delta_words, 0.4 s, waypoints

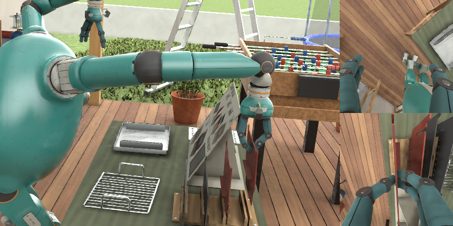R 266 496 1376, 0 100 -1, -100 0 3, 0, tips 0 -8 145, 12 6 147, -12 6 146. L -305 373 2228, 0 100 0, 67 0 -74, 126, tips 0 75 145, 12 -74 147, -12 -74 147. Base. Camera 708, 2 29 96, 100 -7 0

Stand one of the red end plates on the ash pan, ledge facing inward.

R left 30 up 138 away 53 tipaway 1 ccw 17t500524486i500479489m500480489 L left 1 B500500500
